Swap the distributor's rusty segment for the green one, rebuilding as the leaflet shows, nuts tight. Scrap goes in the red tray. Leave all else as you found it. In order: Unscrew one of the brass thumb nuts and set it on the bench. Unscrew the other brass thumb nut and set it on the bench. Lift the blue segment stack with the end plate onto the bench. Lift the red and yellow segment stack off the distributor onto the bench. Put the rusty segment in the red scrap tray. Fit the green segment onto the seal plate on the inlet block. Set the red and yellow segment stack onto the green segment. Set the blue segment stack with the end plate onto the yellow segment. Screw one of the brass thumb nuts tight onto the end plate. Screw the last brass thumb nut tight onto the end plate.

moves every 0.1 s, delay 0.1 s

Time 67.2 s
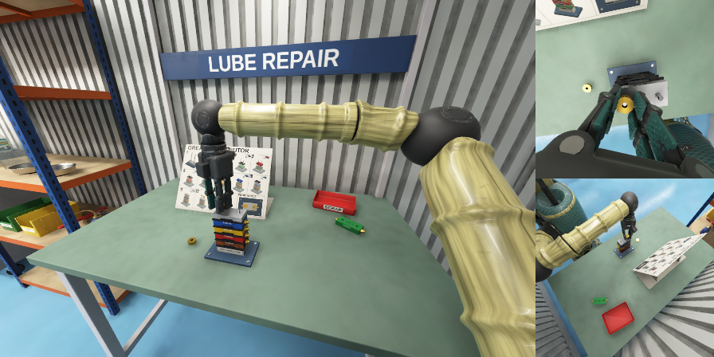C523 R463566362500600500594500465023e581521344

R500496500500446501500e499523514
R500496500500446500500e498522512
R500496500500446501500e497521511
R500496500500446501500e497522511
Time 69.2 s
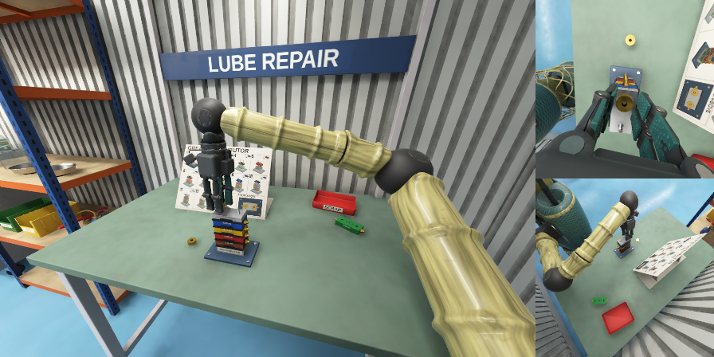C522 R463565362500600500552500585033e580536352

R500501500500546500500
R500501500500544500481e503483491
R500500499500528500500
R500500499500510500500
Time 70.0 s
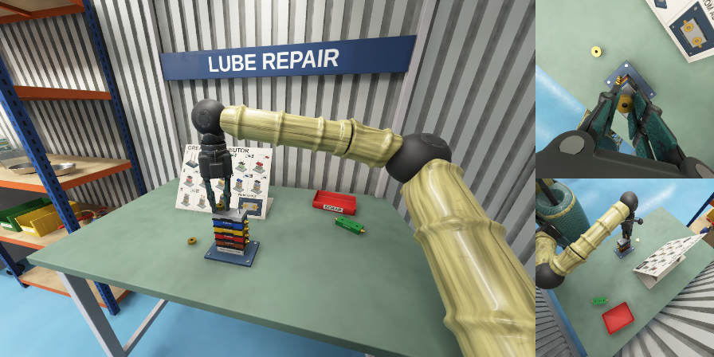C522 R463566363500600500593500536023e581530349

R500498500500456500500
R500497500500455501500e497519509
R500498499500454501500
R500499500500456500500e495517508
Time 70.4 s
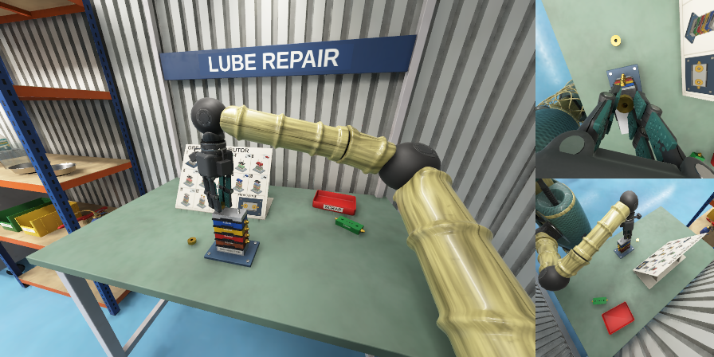C522 R463565362499600500544500590023e580538353

R499499500500472500500
R500499500500489500500
hold
hold
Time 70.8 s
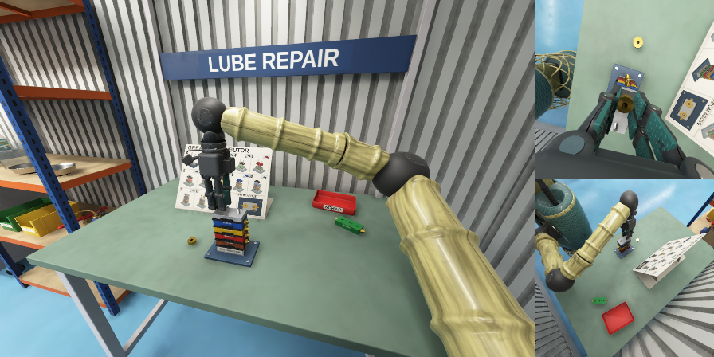C522 R463565363500600500519500598023e579541354

R499495500
R501489500500501500500
R506486500500502500500
R515486500500504500500
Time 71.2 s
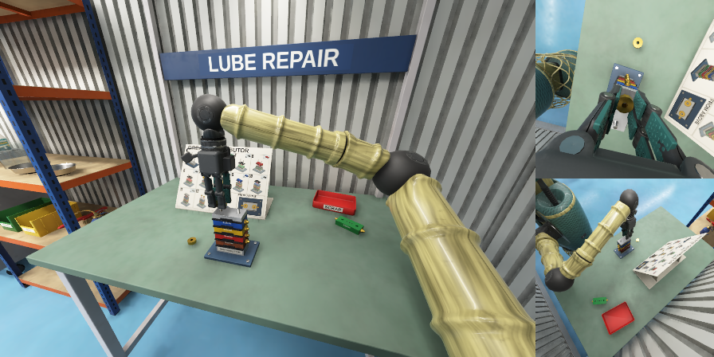C522 R464561363500600500521500598023e579539353

R531486501500507500500e529481485
R545486502500509500500e544481479
R553488502500510500500e548492480
R555496503499511499500e548503482
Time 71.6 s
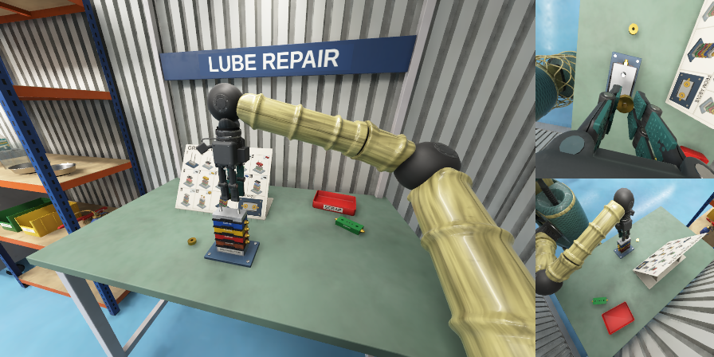C522 R479556364499600501531500595023e596533346

R549510503499512499500e544510485
R542525502500513499500e541515487
R532541501500514499500e535520491
R523551501500514499500e529524494
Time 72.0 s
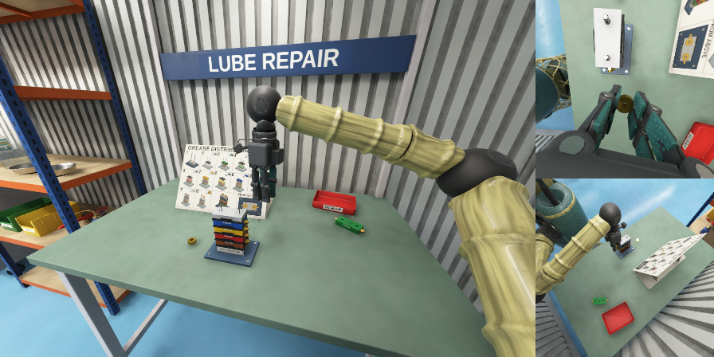C522 R499563365500600500548500588023e614540341

R515557501500513499500e522525497
R510557500500512500500e517525499
R505552499500511500500e512523501
R503544499500509500500e507520502
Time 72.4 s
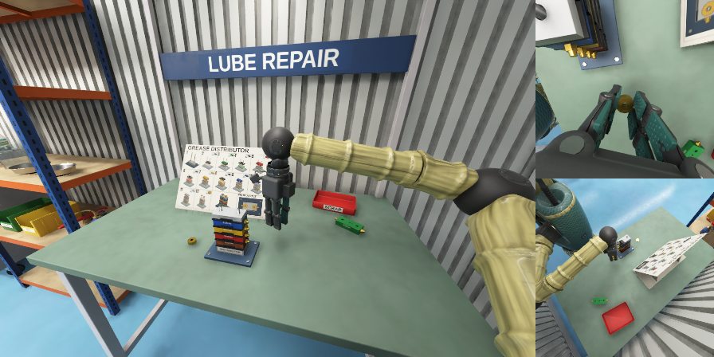C522 R505590365500600500566500575023e622550340

R501532500500506500500
R500521500500504500500
R499511500
R500505499
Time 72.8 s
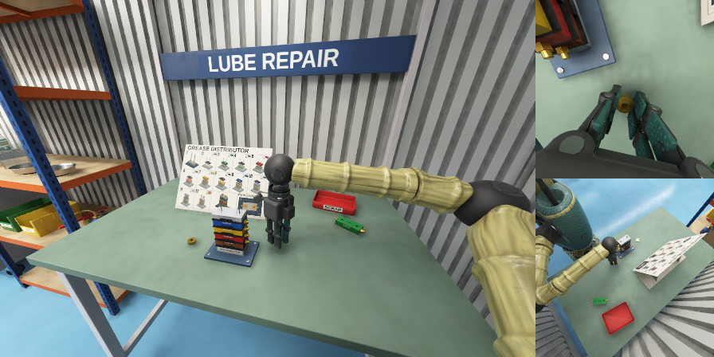C522 R506600365500600500571500571023e623555341

R500501499
hold
hold
hold
R500503500
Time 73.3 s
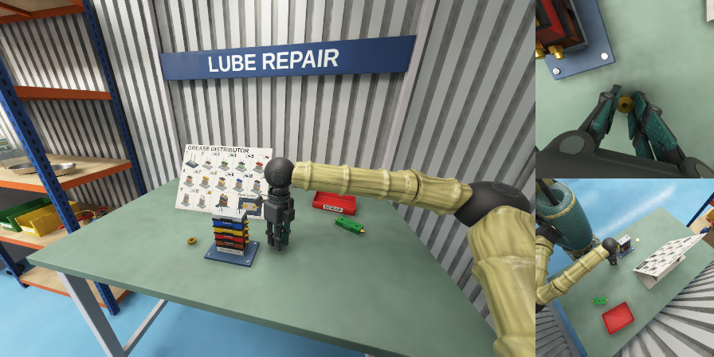C522 R506601365500600500570500571023e623555341

R500506500
R500508500
R500507500
R499504500
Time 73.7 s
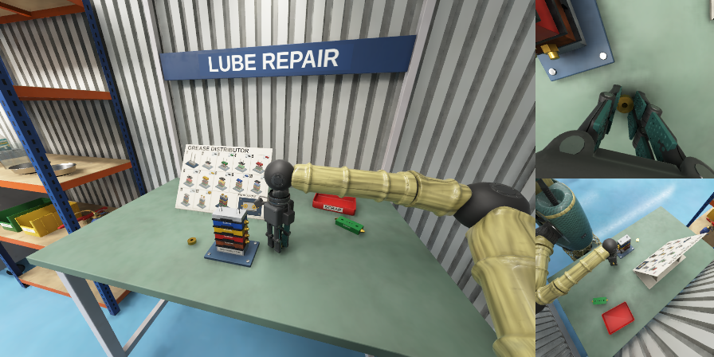C522 R506604365500600500570500571023e623556341

R499503500500501500500
hold
hold
R500503500500500500517
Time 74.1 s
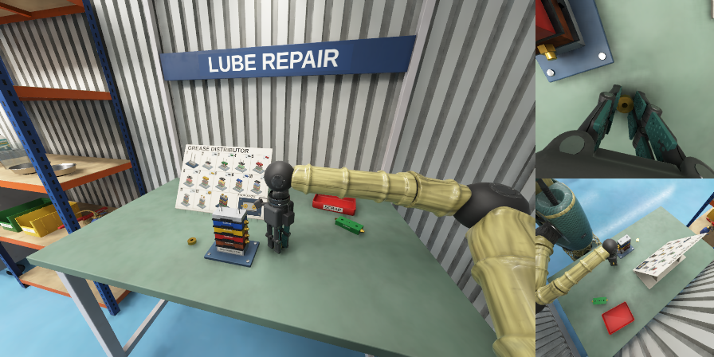C522 R506604365500600500571500570023e623556341

hold
hold
hold
hold
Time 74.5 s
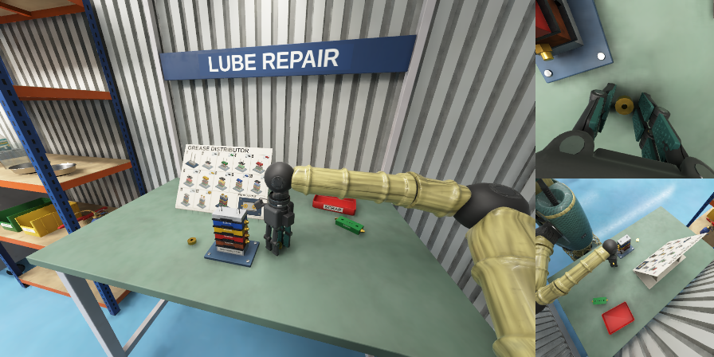C522 R506605365500600500571500570040e623556341

hold
R500493500e501501500
R499485500500502500526
R499470500500514500500
R498457500500528500500e496471493
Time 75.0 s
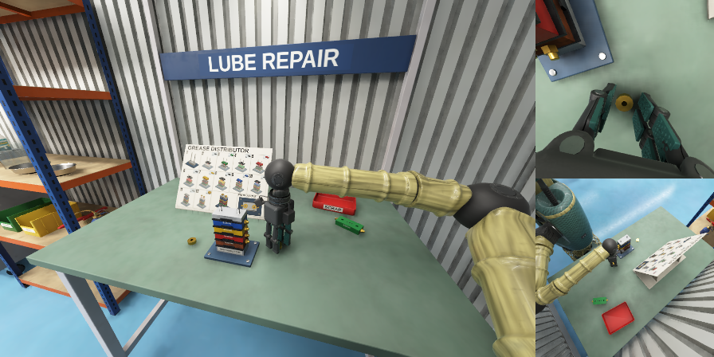C523 R506600365500600500574500568050e623552340

R496446499500539500500e493465492
R495442499500545500500e490460490
R491441500500549500500e486456489
R487442499500551499500e481454488
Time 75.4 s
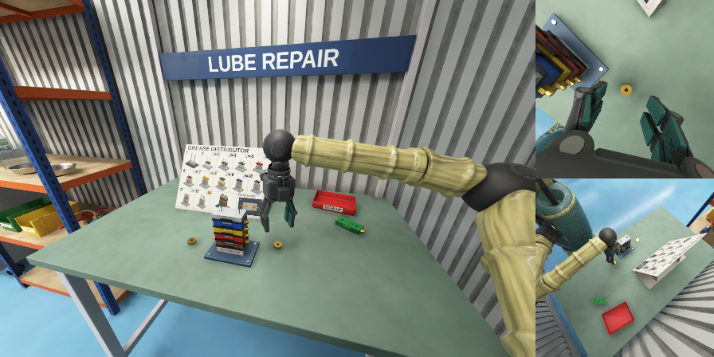C523 R504577365500600501599500513066e619535336

R480444498499552499500e475452488
R473450497500553500500e470452488
R463462497500550500500e463456491
R455476496500547500500e457461494
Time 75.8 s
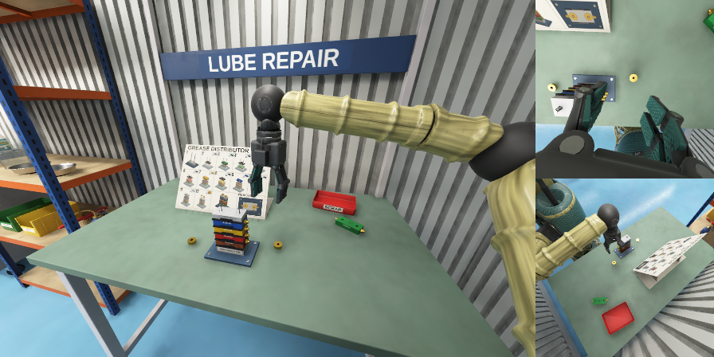C522 R492552364500600500573500432066e606515331

R451492496500547499500e456466495
R454505496500548500500e458471494
R465518497501545500500e469479494
R478526498501539500500e480486495
